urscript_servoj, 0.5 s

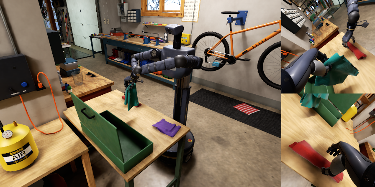R joints 16 75 -55 127 16 -48 65, 400 -290 68, 2 0 -100, 99 14 2, 57, tips 15 11 124, 21 83 125, 4 83 125, -13 83 121, -28 85 110. L joints 108 12 -117 73 -30 43 124, 561 -80 302, 0 -10 -99, 0 99 -10, 0, tips 17 -42 123, 21 -57 126, 4 -54 125, -13 -49 121, -28 -50 110. Torso joints 773. Base. Camera 1371 953 926, -59 -66 -46, -74 68 -2
servoj([0.2741, 1.3049, -0.9682, 2.2138, 0.2822, -0.8309, 1.1333]) # right
rq_move(104) # right
set_thumb([0.015, 0.011, 0.124]) # right
set_index([0.021, 0.083, 0.125]) # right
set_middle([0.004, 0.083, 0.125]) # right
set_ring([-0.013, 0.083, 0.121]) # right
set_little([-0.028, 0.085, 0.110]) # right
servoj([1.8795, 0.2083, -2.0428, 1.2821, -0.5192, 0.7495, 2.1603]) # left
rq_move(255) # left
set_thumb([0.017, -0.042, 0.123]) # left
set_index([0.021, -0.057, 0.126]) # left
set_middle([0.004, -0.054, 0.125]) # left
set_ring([-0.013, -0.049, 0.121]) # left
set_little([-0.028, -0.050, 0.110]) # left
set_torso([0.773])
set_base([0.000, 0.000, 0.0000])

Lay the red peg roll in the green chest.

servoj([0.2333, 1.2389, -0.9847, 2.1219, 0.2149, -0.7815, 1.1426]) # right
rq_move(101) # right
set_middle([0.004, 0.084, 0.126]) # right
set_ring([-0.013, 0.084, 0.122]) # right
set_little([-0.028, 0.086, 0.110]) # right
set_thumb([0.019, -0.064, 0.112]) # left
set_index([0.020, -0.040, 0.119]) # left
set_middle([0.005, -0.045, 0.121]) # left
set_base([0.000, 0.000, -0.0001])
